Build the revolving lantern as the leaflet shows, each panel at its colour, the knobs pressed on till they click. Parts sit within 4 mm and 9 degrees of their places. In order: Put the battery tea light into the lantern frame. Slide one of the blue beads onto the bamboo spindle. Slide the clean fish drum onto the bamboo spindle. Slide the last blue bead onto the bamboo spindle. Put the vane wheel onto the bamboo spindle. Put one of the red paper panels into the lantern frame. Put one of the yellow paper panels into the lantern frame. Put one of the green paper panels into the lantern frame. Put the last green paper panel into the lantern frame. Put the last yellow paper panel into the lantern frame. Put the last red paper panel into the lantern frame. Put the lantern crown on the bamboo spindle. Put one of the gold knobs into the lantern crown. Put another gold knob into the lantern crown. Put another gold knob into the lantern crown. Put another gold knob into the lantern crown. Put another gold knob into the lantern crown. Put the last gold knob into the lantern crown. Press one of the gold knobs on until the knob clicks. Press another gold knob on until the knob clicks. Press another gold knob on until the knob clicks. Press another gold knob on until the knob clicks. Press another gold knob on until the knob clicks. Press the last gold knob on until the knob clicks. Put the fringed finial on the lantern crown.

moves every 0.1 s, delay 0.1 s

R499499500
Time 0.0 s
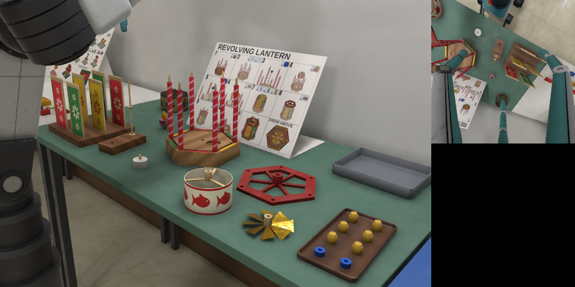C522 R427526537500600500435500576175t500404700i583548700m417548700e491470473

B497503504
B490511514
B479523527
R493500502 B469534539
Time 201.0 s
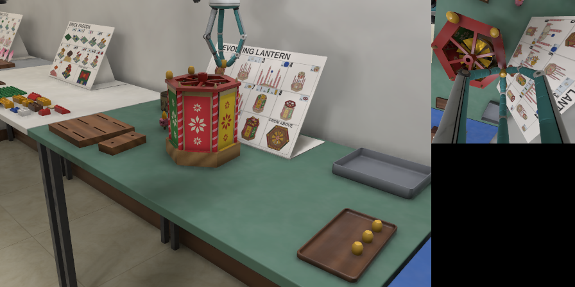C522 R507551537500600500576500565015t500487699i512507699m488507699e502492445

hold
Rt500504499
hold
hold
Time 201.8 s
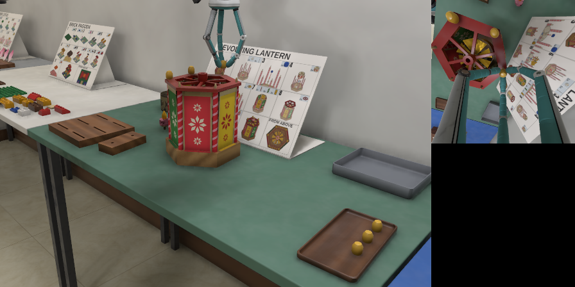C522 R507551536500600500576500565015t500487699i512507699m488507699e502492445

R498509499
R498509499
R498506499
hold
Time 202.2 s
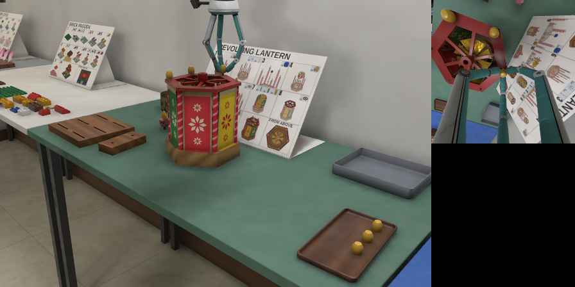C522 R506555536500600500576500565015t500487699i512507699m488507699e502493445

hold
hold
Rt500503499i494498498m506496498
R499498500t500501500i498499500m502499500
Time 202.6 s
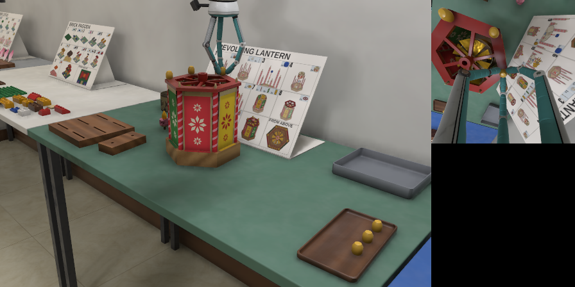C522 R506556536500600500576500565015t500487699i512508699m488507699e502493444

Rt500499500i501500500m499500500
Rt500499500i501501500m499501500
Rt500498500i502501500m499501500
R498497499t500497500i502501500m498501500
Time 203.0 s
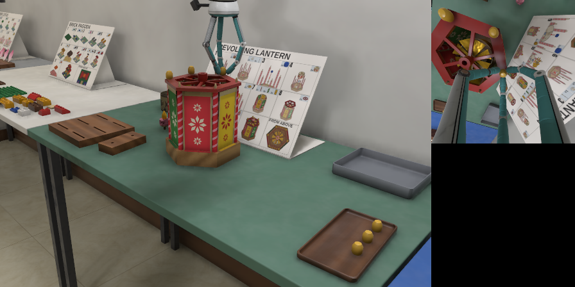C522 R506556536500600500576500565018t500485699i513508699m486508700e502493445

R498491499t500494500i505503500m495503500
R499484498t500491500i508504500m492505500
R503478493500499500500m494504500
R507477486500498500500
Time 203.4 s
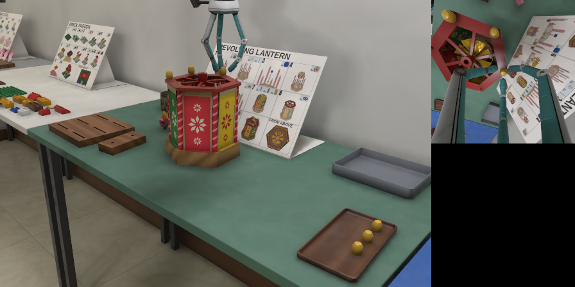C522 R506553536500600500576500565034t500477699i520512700m480512700e502492445

R517484472500497500500
R525493459500495500500
R532505448500494500500
R535513443500493500500
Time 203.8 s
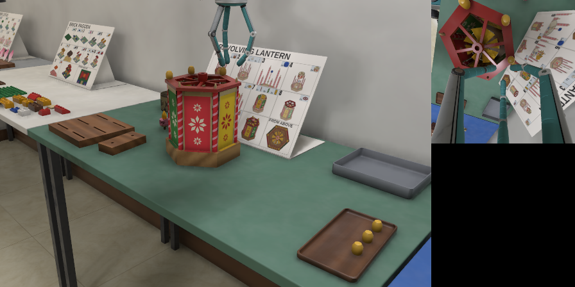C522 R512549527500600500573500568038t500475699i522513700m478513700e503491438

R536519441500493500500
R536522442499492500500
R536524442499492500500
R536525443499492500500
